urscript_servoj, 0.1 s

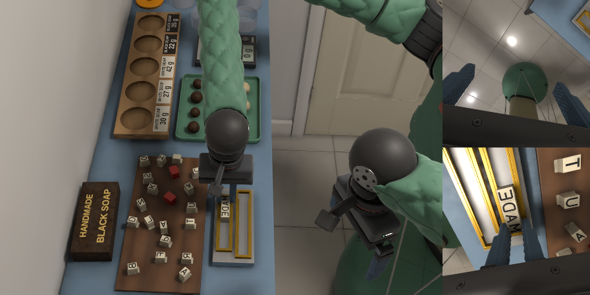R joints 113 34 -111 112 -75 76 5, 697 -59 39, 0 0 -100, 92 -39 0, 17. L joints 125 56 -99 120 -63 98 -115, 595 241 251, 0 0 -100, 0 -100 0, 110. Torso joints 491. Camera 974 611 1038, -24 -61 -76, -93 36 1
servoj([1.9728, 0.5905, -1.9362, 1.9480, -1.3109, 1.3280, 0.0918]) # right
rq_move(216) # right
servoj([2.1847, 0.9794, -1.7205, 2.1030, -1.1006, 1.7095, -2.0100]) # left
rq_move(0) # left
set_torso([0.491])

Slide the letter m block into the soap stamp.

servoj([1.9698, 0.5797, -1.9334, 1.9398, -1.3109, 1.3270, 0.0952]) # right
rq_move(255) # right
